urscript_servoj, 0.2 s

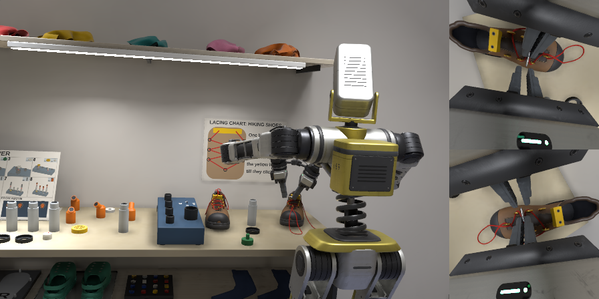R joints 56 22 -67 99 51 -75 -3, 479 15 121, 31 36 -88, 91 -37 17, 4. L joints 73 28 -81 87 81 -75 -57, 496 57 127, 6 -27 -96, -91 37 -16, 12. Torso joints 453. Base. Camera -1270 656 554, 98 -17 -13, -17 -98 6
servoj([0.9737, 0.3804, -1.1718, 1.7272, 0.8830, -1.3046, -0.0459]) # right
rq_move(246) # right
servoj([1.2791, 0.4916, -1.4115, 1.5098, 1.4119, -1.3089, -0.9888]) # left
rq_move(226) # left
set_torso([0.453])
set_base([0.000, 0.000, 0.0000])

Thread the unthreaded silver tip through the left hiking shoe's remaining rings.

servoj([0.8508, 0.5573, -1.1105, 1.8236, 0.9127, -1.0859, -0.1501]) # right
rq_move(255) # right
servoj([1.3320, 0.3436, -1.4794, 1.4559, 1.3222, -1.4036, -0.8401]) # left
set_base([0.000, 0.000, 0.0001])
